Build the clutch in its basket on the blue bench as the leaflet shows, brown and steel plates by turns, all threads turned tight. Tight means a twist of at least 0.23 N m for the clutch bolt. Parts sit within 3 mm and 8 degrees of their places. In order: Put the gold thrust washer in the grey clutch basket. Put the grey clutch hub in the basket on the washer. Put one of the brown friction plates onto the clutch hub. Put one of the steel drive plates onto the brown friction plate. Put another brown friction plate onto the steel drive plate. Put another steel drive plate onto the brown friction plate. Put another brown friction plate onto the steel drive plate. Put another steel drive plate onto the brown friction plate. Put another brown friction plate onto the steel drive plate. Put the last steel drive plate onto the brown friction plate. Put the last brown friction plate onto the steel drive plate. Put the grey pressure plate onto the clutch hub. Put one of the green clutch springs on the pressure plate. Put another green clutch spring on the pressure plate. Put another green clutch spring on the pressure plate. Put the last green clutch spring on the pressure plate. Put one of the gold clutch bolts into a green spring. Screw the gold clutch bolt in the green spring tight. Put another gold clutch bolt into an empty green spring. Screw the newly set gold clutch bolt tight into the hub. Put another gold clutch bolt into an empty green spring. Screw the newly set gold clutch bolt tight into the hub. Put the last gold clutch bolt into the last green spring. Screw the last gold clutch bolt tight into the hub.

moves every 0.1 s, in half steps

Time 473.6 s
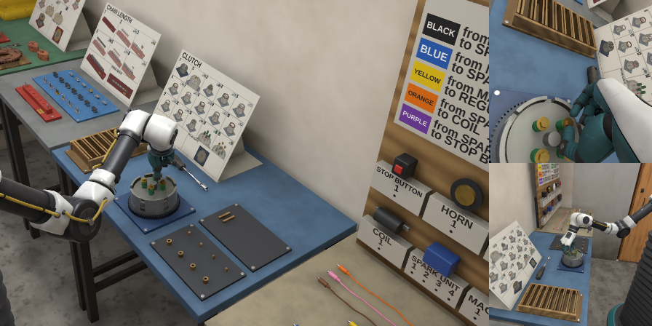C534 R452725556503600493470508595005t517533606i518561608m506544574r490540566l478539560e418694471

R494496501501394503500
R496496500501402503500t501500500i500495500
R494496498499410502500t499498500i500495500
R494496498499440502500t499498500i500499500
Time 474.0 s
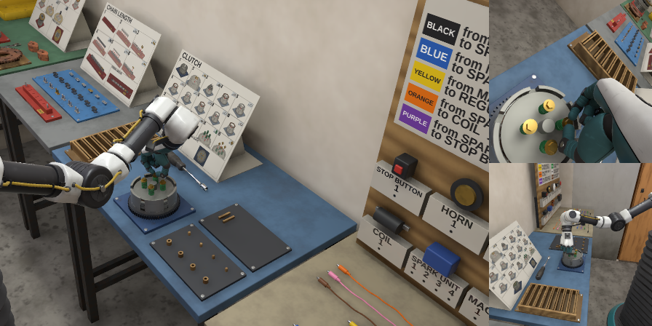C534 R452725557506600496417507555002t518533606i519556608m506544574r490540566l478539560e423680484

R497494498500484500500t500503498i501498498m500500499r500500499l501500499
R498494496500530500500t501505498i501496498m500500497r500500498l501500498
R499496494500568500500r500500497l501500497
R499498494500592500500m500500497
